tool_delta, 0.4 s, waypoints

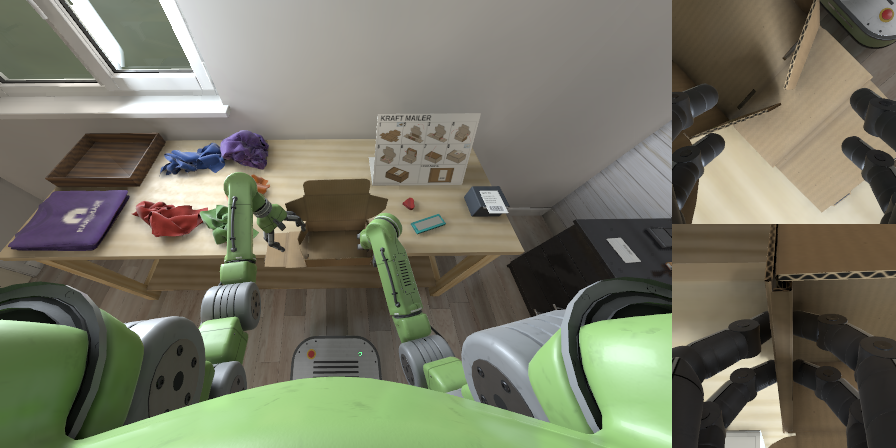R 124 744 382, 0 94 34, -100 0 -3, 2, tips 18 -9 146, 18 9 145, -18 10 145, -18 -9 145. L -163 693 382, 37 93 -8, -69 21 -70, 83, tips 18 50 147, 18 -50 147, -18 -50 147, -18 50 147. Base. Head 0 58. Camera 1599, 0 85 53, 100 0 0

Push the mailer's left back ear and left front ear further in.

R502500504500500500498t500531480i500457468m500459469r500540470 L494506499514510469501t500501500i500499500m500500500r500500500 B500500500
